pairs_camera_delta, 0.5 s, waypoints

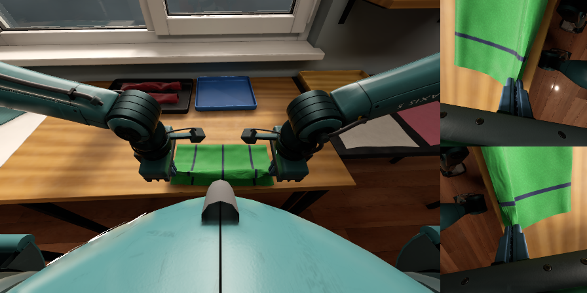R 139 63 425, 0 51 86, 0 -86 51, 2. L -126 63 426, 0 52 85, 1 85 -52, 2. Base. Head 0 52. Camera 433, 0 -62 -78

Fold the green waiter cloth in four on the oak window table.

R: position x=+0 y=+20 z=+2 rotation rx=-0.2 ry=+0.0 rz=-0.1 grip=-2 | L: position x=+0 y=+19 z=+2 rotation rx=-0.1 ry=+0.0 rz=+0.1 grip=-1
